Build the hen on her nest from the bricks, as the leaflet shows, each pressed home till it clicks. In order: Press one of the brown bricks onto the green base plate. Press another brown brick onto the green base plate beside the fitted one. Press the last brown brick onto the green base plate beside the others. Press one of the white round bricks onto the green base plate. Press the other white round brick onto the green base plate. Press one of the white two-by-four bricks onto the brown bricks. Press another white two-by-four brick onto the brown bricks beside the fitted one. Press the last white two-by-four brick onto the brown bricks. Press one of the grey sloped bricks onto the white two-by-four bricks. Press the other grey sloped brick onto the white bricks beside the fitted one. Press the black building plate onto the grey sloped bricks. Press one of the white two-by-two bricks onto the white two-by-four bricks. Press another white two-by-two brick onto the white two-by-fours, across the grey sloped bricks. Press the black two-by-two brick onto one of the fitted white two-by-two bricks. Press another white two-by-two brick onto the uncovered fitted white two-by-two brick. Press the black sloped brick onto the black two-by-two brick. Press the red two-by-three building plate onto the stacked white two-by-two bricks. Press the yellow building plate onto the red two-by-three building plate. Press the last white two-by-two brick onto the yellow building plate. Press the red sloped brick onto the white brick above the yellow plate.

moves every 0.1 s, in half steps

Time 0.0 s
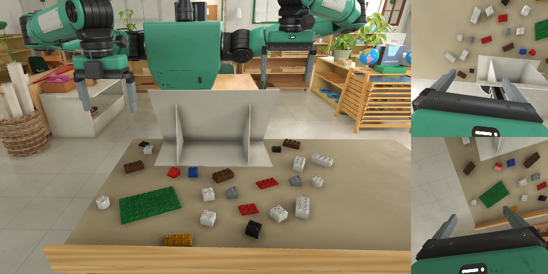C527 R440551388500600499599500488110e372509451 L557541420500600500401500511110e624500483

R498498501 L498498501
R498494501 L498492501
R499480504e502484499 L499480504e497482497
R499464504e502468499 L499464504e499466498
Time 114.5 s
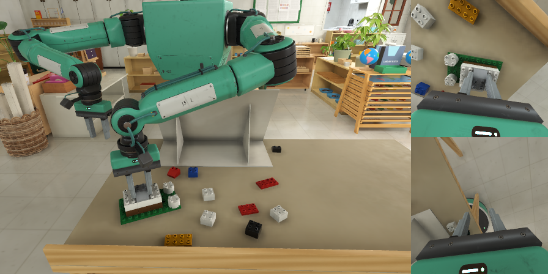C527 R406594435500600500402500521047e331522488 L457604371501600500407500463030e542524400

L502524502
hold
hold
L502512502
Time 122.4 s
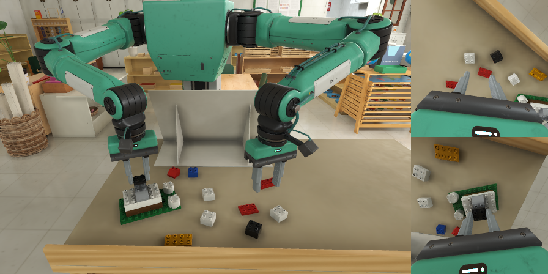C527 R456596375500600500406500465031e387526437 L537594365500600500407500463046e607514422

R500504498500498500500
hold
hold
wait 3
R498506502
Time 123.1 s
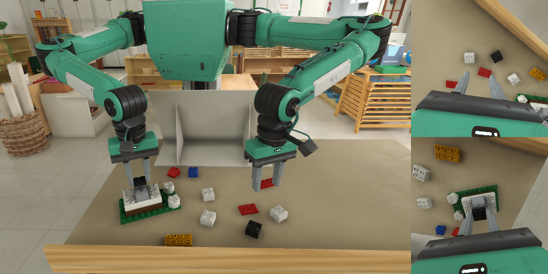C527 R456597375499600500407500464031e388526437 L537594365500600500407500463046e607514422

R498514502
R498514502
R500510502
R499506504
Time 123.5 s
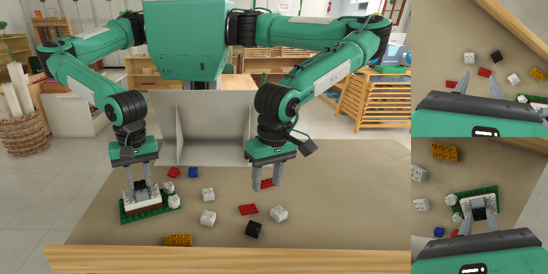C527 R456600374499600500407500464031e388528437 L537594365500600500407500463046e607514422

R499504504
R498504502
R498506502
R498510502
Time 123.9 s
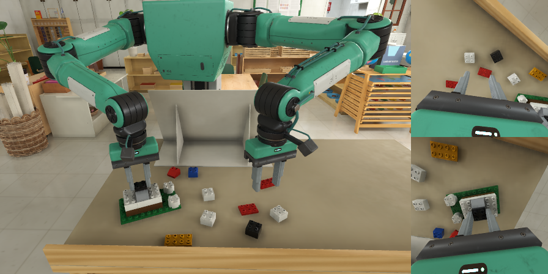C527 R456601375499600500407500464031e388528437 L537594366500600500407500463046e607514422

R498516502
R498522502
R498524502
hold
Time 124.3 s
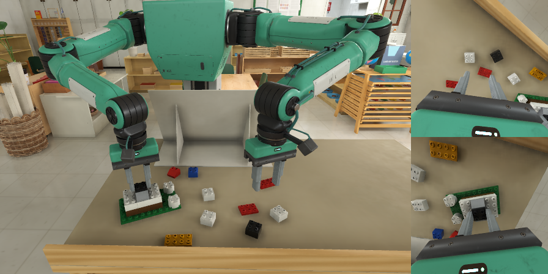C527 R456601375500600500407500464031e389529437 L537594366500600500407500463046e607514422

hold
R498512502
R498502502500500498511
R498500502
